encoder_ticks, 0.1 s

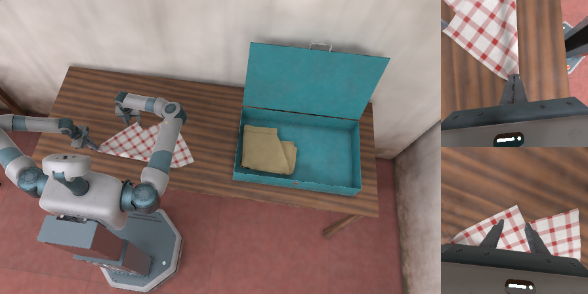R joints 88 8 -106 84 89 -74 65, 607 41 869, -1 0 -100, 21 -98 0, 59. L joints 87 59 -117 129 74 -51 -16, 436 228 838, 1 -31 -95, -100 -4 0, 4. Torso joints 736. Base. Camera -274 -590 2601, 42 5 -91, 14 -99 1
3046,2137,843,3007,3065,1209,2787,59,3039,2723,712,3512,2891,1471,1861,4,736,0,0,2048

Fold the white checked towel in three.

3025,2129,829,2990,3045,1229,2796,59,3037,2723,711,3511,2889,1472,1861,6,737,0,0,2048
